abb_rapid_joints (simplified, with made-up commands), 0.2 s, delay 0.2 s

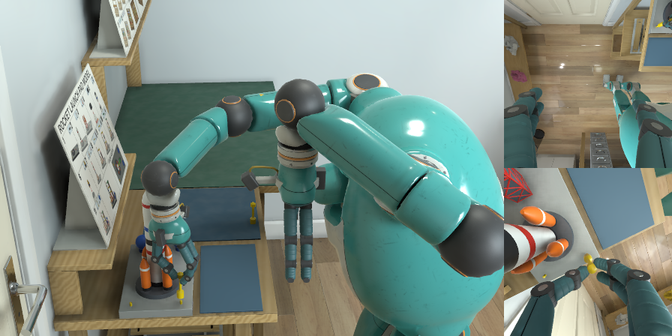R joints 102 15 -78 61 95 -88 -93, 485 87 101, -9 -1 -100, -93 35 8, 7, tips 0 -7 143, 12 16 146, -12 20 147. L joints 128 117 -77 124 -56 113 -50, 259 391 369, 0 0 -100, 0 -100 0, 126, tips 0 75 145, 12 -74 147, -12 -74 147. Torso joints 463. Base. Camera 338 1277 941, -1 -90 -44, -100 1 0
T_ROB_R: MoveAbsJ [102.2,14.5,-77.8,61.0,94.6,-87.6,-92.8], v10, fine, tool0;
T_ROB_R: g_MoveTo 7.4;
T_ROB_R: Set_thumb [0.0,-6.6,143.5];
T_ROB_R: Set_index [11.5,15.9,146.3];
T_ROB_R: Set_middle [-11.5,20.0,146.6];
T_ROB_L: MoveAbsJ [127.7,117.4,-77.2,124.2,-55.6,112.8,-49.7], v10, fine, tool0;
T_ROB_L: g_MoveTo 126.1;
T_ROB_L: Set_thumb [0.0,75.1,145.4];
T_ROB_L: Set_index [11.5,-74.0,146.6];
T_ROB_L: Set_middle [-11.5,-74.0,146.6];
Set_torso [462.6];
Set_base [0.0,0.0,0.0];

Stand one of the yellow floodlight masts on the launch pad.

T_ROB_R: MoveAbsJ [101.3,12.5,-77.8,56.1,95.3,-88.5,-95.9], v100, fine, tool0;
T_ROB_R: g_MoveTo 0.0;
T_ROB_R: Set_thumb [0.0,2.7,139.1];
T_ROB_R: Set_index [11.5,3.0,141.4];
T_ROB_R: Set_middle [-11.5,20.3,146.9];
T_ROB_L: MoveAbsJ [127.7,117.4,-77.1,124.2,-55.6,112.8,-49.7], v10, fine, tool0;
Set_base [0.0,-0.2,0.0];
